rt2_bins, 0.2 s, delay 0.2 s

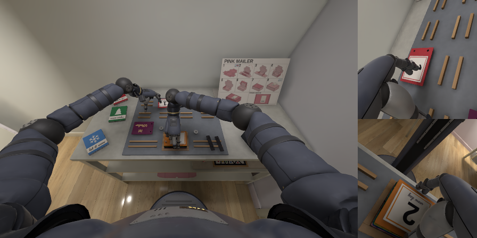R 440 11 51, -1 0 -100, -100 1 1, 96, tips 15 -8 124, 24 102 125, 6 102 125, -10 41 65, -22 40 58. L 640 160 90, 1 -1 -100, -71 71 -1, 96, tips 15 9 124, 24 -103 125, 6 -102 125, -10 -40 66, -21 -39 59. Base. Head 0 52. Camera 125 0 616, 61 0 -79, 0 -100 0

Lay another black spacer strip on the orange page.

0 128 116 135 129 128 76 2 128 128 128 128 128 128 128 128 128 128 128 128 128 127 129 128 128 128 128 128 128 1 128 128 128 128 128 128 128 128 128 128 128 128 128 128 128 128 128 128 128 128
